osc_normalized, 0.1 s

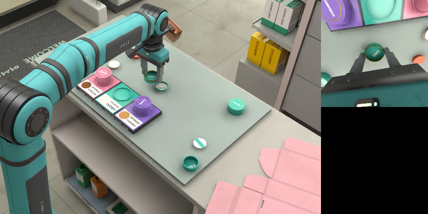R 674 92 72, 1 0 -100, 0 100 0, 57. Base. Camera -144 -603 1014, 55 44 -72, 64 -77 2

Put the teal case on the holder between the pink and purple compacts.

[-0.123, 0.046, -0.005, 0.000, 0.000, 0.000, 0.06, 0.000, 0.000, 0.000]
